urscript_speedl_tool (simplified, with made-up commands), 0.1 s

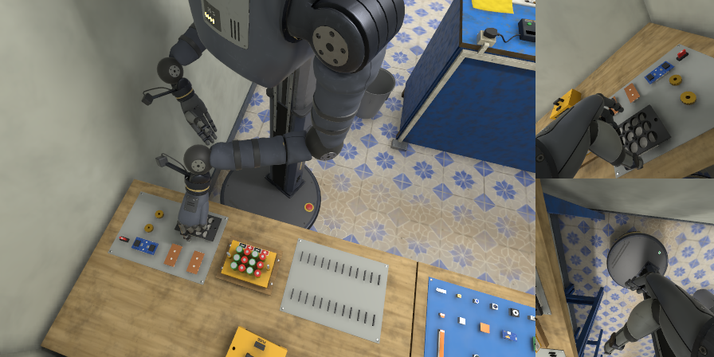R -200 776 526, 61 37 -70, -21 93 31, 96, tips 15 -12 123, 21 106 124, 4 106 125, -13 107 122, -28 104 102. L -217 800 249, 0 100 0, 29 0 96, 60, tips 14 4 124, 15 -98 125, 6 -44 74, -10 -40 66, -22 -39 59. Base. Camera 847, -1 90 44, 100 1 0

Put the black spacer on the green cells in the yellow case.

right: speedl(in_tool([0.000, 0.000, 0.000, 0.00, 0.00, 0.00]), a=5)
right: rq_move(0)
right: set_thumb([0.000, 0.000, 0.000])
right: set_index([0.000, 0.000, 0.000])
right: set_middle([0.000, 0.000, 0.000])
right: set_ring([0.000, 0.000, 0.000])
right: set_little([0.000, 0.000, 0.000])
left: speedl(in_tool([-0.004, 0.006, 0.039, 0.00, 0.00, 0.00]), a=5)
left: rq_move(95)
left: set_thumb([0.000, 0.000, 0.000])
left: set_index([0.001, 0.015, -0.003])
left: set_middle([0.000, 0.000, 0.000])
left: set_ring([0.000, 0.000, 0.000])
left: set_little([0.000, 0.000, 0.000])
set_base([0.000, 0.000, 0.00])
